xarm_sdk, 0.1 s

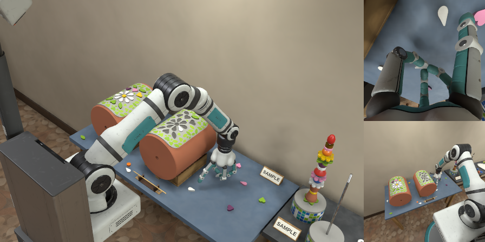R 639 -106 39, -2 1 -100, -12 -99 -1, 13, tips 0 -14 132, 97 -31 142, 8 12 132, -9 12 132, -93 -30 143. Base. Camera -457 -771 1298, 61 50 -61, 66 -75 4
arm.set_servo_cartesian([639.4, -105.9, 39.1, -179.6, 1.2, -7.1])
arm.set_gripper_position(67)
arm.move_thumb(0.0, -14.1, 132.3)
arm.move_index(96.9, -31.3, 141.8)
arm.move_middle(8.1, 11.6, 132.4)
arm.move_ring(-8.6, 11.7, 132.1)
arm.move_little(-93.3, -30.3, 143.1)
base.move(0.0, 0.0, 0.0)

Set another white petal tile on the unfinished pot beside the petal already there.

arm.set_servo_cartesian([632.3, -96.8, 91.9, -178.4, 3.1, -7.5])
arm.set_gripper_position(0)
arm.move_thumb(0.0, -9.2, 128.9)
arm.move_index(95.9, -31.0, 142.4)
arm.move_middle(5.3, 7.6, 129.4)
arm.move_ring(-6.4, 8.4, 129.6)
arm.move_little(-89.3, -28.7, 144.5)
base.move(0.0, -0.1, 0.0)
